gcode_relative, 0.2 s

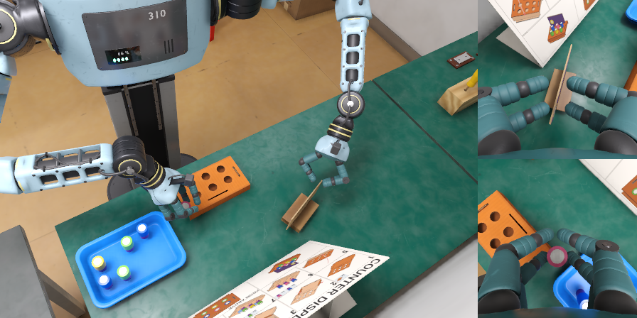R 362 17 117, 29 47 -83, 85 -53 0, 3, tips 19 -12 128, 19 8 127, -19 19 131, -19 -20 131. L 421 340 128, 53 -53 -67, -71 -71 0, 18, tips 18 17 109, 19 -17 109, -19 -17 109, -19 17 109. Base. Camera 749 -89 974, -47 27 -84, 37 92 9

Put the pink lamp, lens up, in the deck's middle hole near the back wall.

T1 G91 G1 X-22.5 Y37.2 Z-1.2 A-2.8 B1.3 C-0.1 S1.9
T1 M100 (thumb) 0.0 1.1 0.0
T1 M100 (index) 0.0 -1.3 0.0
T1 M100 (middle) 0.0 -1.0 -0.9
T1 M100 (ring) 0.0 1.9 -0.9
T2 G91 G1 X0.0 Y0.0 Z0.0 A0.0 B0.0 C0.0 S17.9
